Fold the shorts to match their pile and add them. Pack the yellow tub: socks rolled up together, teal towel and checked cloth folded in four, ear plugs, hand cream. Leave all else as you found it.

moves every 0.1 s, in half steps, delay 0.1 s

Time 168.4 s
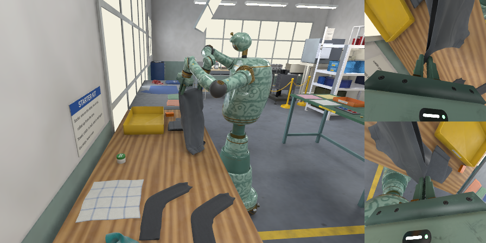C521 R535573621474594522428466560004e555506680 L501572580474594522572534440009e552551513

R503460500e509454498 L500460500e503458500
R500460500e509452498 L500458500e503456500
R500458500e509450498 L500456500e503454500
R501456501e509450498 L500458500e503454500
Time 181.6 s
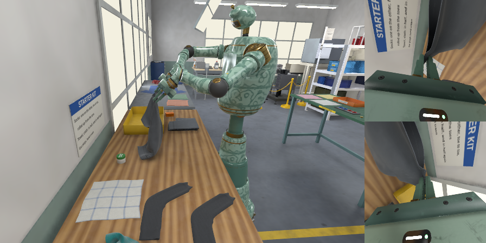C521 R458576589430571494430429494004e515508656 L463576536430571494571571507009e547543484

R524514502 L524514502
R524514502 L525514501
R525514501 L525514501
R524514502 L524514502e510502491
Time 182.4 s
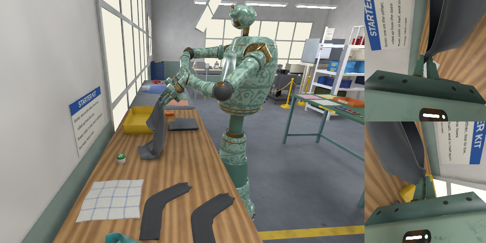C521 R468582590430571494429429494004e515512658 L473582537430571494571571507009e552547481

hold
hold
hold
hold
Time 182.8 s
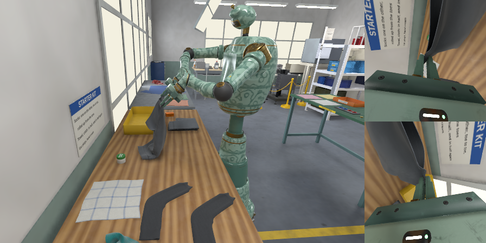C521 R468582589430571494429429494004e515512658 L473582537430571494571570507009e553547481

hold
R501496499
hold
hold
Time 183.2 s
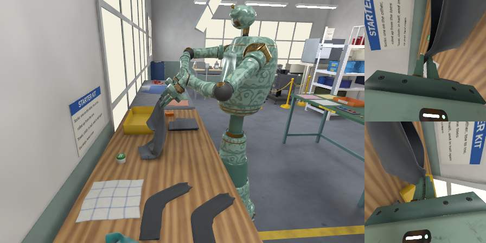C521 R468582589430571494429429494004e515512658 L473582537430571494571570507009e553547481

hold
hold
hold
hold
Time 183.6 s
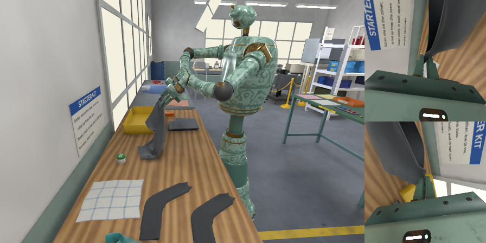C521 R468582589430571494429429494004e515512658 L473582537430571494571570507009e553547481

hold
hold
hold
hold
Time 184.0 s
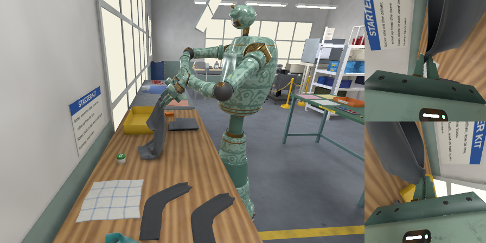C521 R468582589430571494429429494004e515512658 L473582537430571494571570507009e553547481

hold
hold
B492500500
B478500500
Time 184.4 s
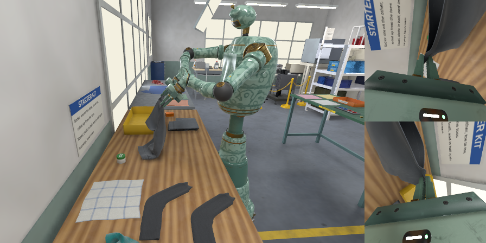C521 R468582589430571494429429494004e515512658 L473582537430571494571570507009e553547481

B463500500
R515492502 B453500501
B450500501
L503498500 B454500500
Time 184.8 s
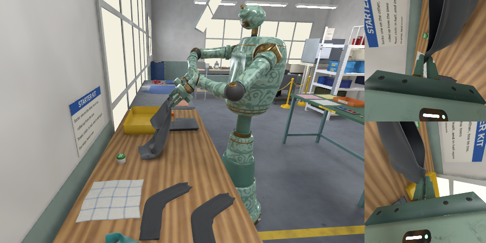C521 R486582591430571494430429494004e530512659 L491582539430571494571571507009e567547482

B464500500
B479500500
hold
hold
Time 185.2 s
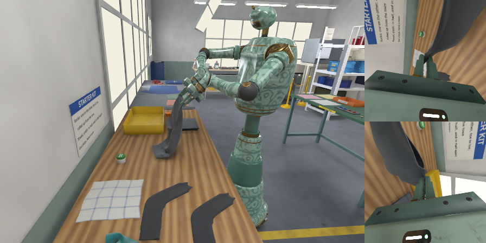C521 R499582592429570494430429494004e545512661 L504582540430571494570571507009e582547484

hold
hold
hold
hold
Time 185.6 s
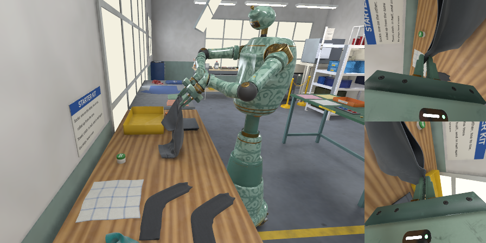C521 R498582592430571494429429494004e545512661 L503582540430571494571570507009e583547484

hold
hold
hold
R503500500 L503500500
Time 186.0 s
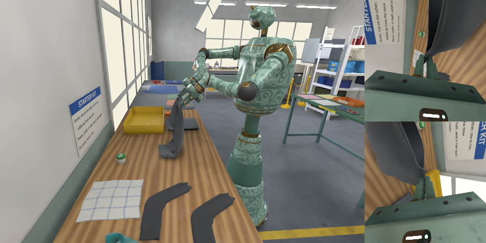C521 R498582592430571494429429494004e545512661 L503582540430571494571570507009e583547484

R510510502 L510510502
R515522502 L515522502
R515528502 L517526501
R517528501 L517526501
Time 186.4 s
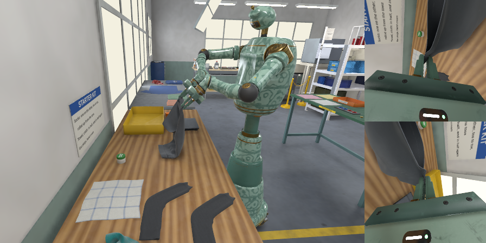C521 R500586592430571494429429494004e545514661 L505586540430571493571570507009e584548484

R518528502 L518528502
R520528504 L518528502
R520528504 L520530501
R520530501 L520530501
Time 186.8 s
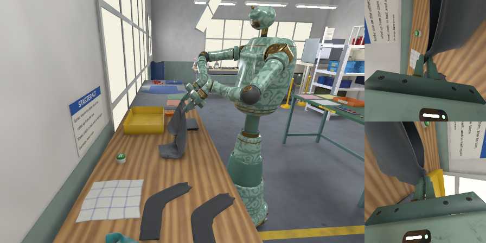C521 R504592593430571494430429494004e546518661 L509592540430571493571571507009e586551484

R520532501 L520532501
R521534502 L521534500
R522534504e503518494 L523534501
R522534504 L521534502
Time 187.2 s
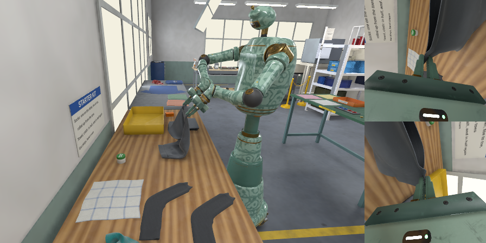C521 R508600593430571494430429494004e546524660 L513600541430571493571571507009e590554483

R523534501 L523534501
R523536501 L524534502
R524536502 L524536502
R524534502 L524536502
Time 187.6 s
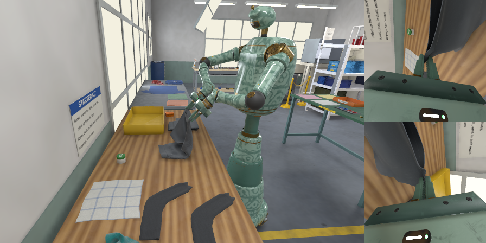C521 R513607594430571493430429494004e548529659 L518607541430571493571571506009e593557484

R522534504500500503500 L524536502500500503500
R522536504 L523534501
R523536501500500503500e508524490 L524534502e511508501
R523534501 L522534504501500501500
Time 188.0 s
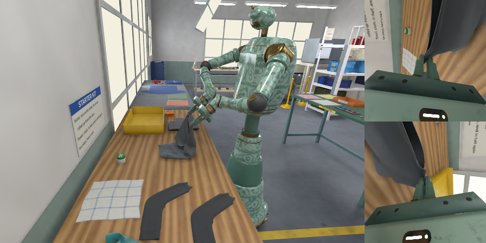C521 R518616594429570493430428494004e550535658 L522615541429570493570572506009e597561484

R521532502501500501500 L523534501500500503500
R523532501 L523532501
R524530502500500503500 L521530502
R521530502 L521530502501500501500
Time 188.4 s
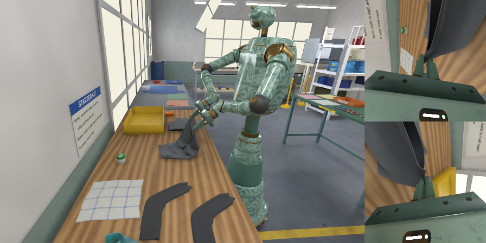C521 R522623595428569494431428494004e552541656 L527623542428569493569572506009e600563485

R520530504500500503500 L521530502
R520528504 L521528502500500503500
R518526502 L518526502
R520526501500500503500 L518526502
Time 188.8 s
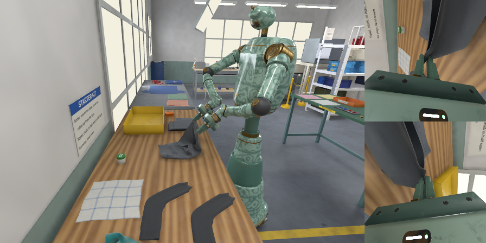C521 R527629595427568494432427494004e555547655 L531629542427568493567574506009e603566486

R520526501e522532504 L518526502
R517524501e521530505 L518526502499500501500
R510516502 L511514501
L504504499
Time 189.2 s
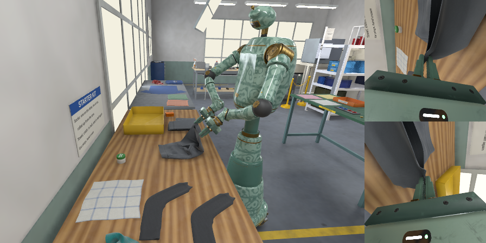C521 R530635595426567494433426494004e559553655 L535635543426567493567574506009e605568488

hold
hold
hold
hold
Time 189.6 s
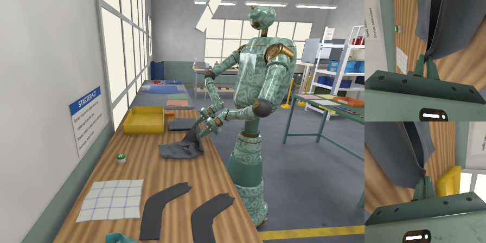C521 R530635595426567494433426494004e559553655 L535635543426567493567574506009e606568488

hold
hold
R499498501 L499498501 B499500500
R496498501 L496498501 B498500500
R493498501 L493500501 B496501500
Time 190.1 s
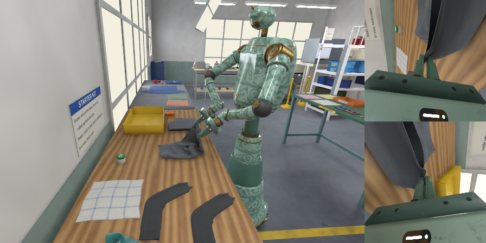C521 R530635596426567494433426494004e559553655 L535635543426567493567574506009e606568488

R489498499 L490500501 B494501500
R487498498 L489498499 B493501500
R486500499 L486498499 B492501500
R482500501 L482498501 B491501499
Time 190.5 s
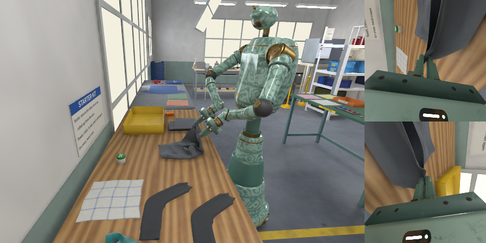C521 R530635595426567494433426494004e561552655 L535635542426567493567574506009e607568488

R479498500 L479498500e481494503 B489501499
R477498502500498500500 L476498500 B488502500
R476498500 L475498499 B487502500
R473498500 L475500499 B486502499
